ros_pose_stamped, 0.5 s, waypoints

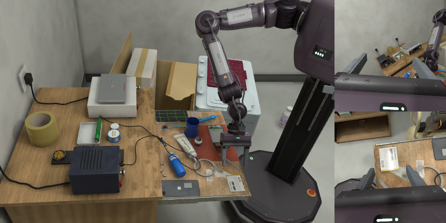R 458 -118 742, 41 38 -83, 68 -73 0, 74. L 471 74 1194, 35 -93 -7, -86 -29 -42, 110. Camera 1239 115 1624, -61 -46 -64, -64 77 6
right_pose: {position: {x: 0.4583, y: -0.1177, z: 0.7423}, orientation: {x: -0.889, y: -0.350, z: -0.275, w: 0.108}}
right_gripper: {position: 0.0744}
left_pose: {position: {x: 0.4712, y: 0.0735, z: 1.1942}, orientation: {x: 0.496, y: -0.538, z: 0.631, w: 0.258}}
left_gripper: {position: 0.1100}

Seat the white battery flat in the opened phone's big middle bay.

right_pose: {position: {x: 0.4653, y: -0.1089, z: 0.7328}, orientation: {x: -0.882, y: -0.365, z: -0.276, w: 0.113}}
left_pose: {position: {x: 0.4702, y: 0.0734, z: 1.1947}, orientation: {x: 0.495, y: -0.539, z: 0.631, w: 0.257}}
